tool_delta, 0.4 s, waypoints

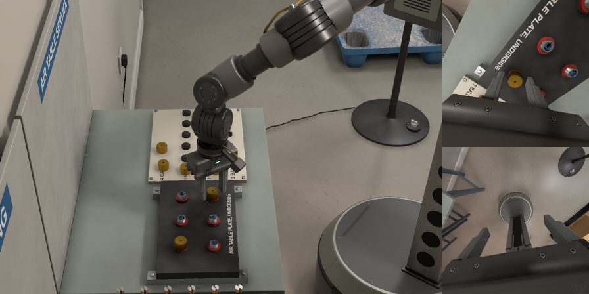R 426 851 1985, 0 100 0, 60 0 80, 110. L -14 1170 1284, 0 100 0, -87 0 -50, 44. Camera 2088, 0 63 78, 100 -1 0

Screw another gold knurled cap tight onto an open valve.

R501500501 L471501480500500442500
